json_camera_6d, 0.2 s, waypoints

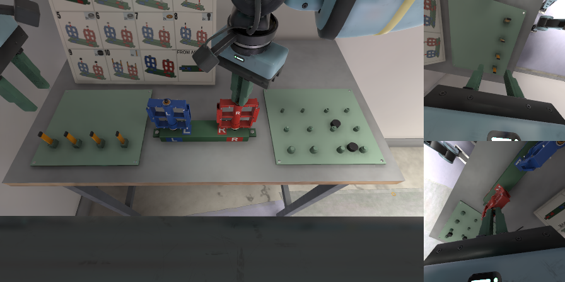R 56 -88 408, 0 50 87, -79 -53 31, 7. L -323 -86 369, -1 50 87, 0 87 -50, 45. Base. Head 0 60. Camera 442, 0 -50 -87
{"right": {"position": [0.056, -0.088, 0.408], "rotation": [-0.609, 0.689, -0.392, -0.793, -0.526, 0.306], "gripper": 0.007}, "left": {"position": [-0.323, -0.086, 0.369], "rotation": [1.000, 0.005, 0.013, 0.002, 0.866, -0.501], "gripper": 0.045}, "base": [0.000, 0.000, 0.000], "head": [0.001, 1.049]}

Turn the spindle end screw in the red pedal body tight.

{"right": {"position": [0.056, -0.089, 0.408], "rotation": [-0.920, 0.337, -0.198, -0.391, -0.799, 0.456], "gripper": 0.000}, "left": {"position": [-0.324, -0.087, 0.369], "rotation": [1.000, 0.005, 0.012, 0.002, 0.866, -0.501], "gripper": 0.045}, "base": [0.000, 0.000, 0.000], "head": [0.003, 1.048]}
